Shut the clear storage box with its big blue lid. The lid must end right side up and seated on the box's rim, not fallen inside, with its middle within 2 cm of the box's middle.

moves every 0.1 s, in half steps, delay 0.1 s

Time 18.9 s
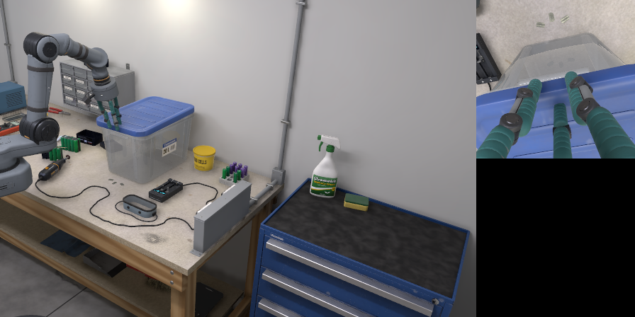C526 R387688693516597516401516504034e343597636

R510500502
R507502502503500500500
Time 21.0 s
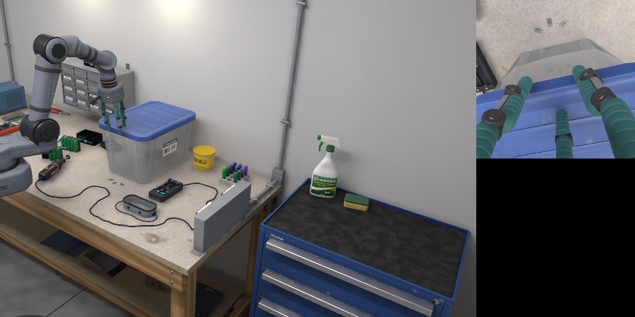C526 R389689693509599514400508504058e347598638

R484450472
R471458451
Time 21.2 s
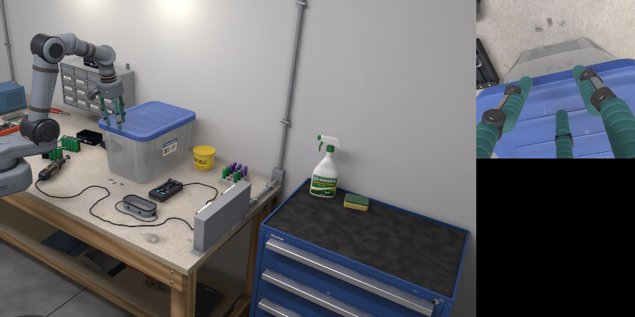C526 R388683691509599514400509504058e344597634

R460468434
R456476427
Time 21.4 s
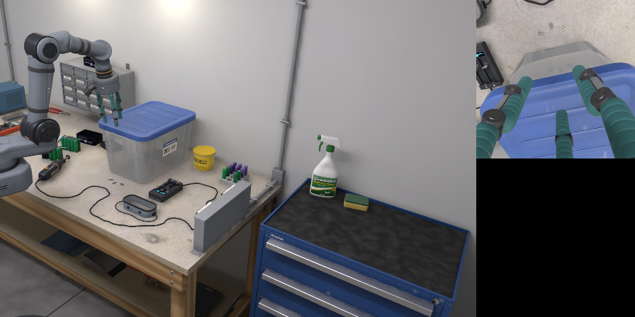C526 R384679685509599514400509504058e339596627

R459480430
R468482443
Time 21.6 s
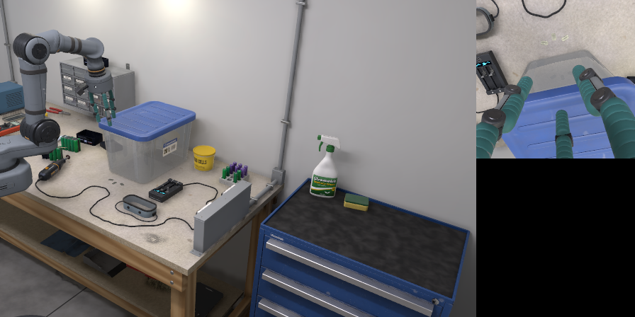C526 R379676677510598515401509504058e334596619

R475486458
R485492476
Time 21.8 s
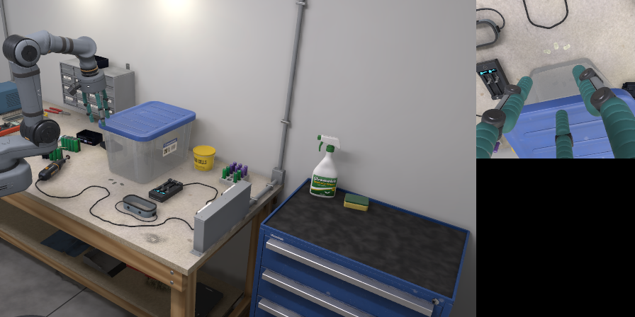C526 R376674672510598515401509504058e331597614

hold
hold
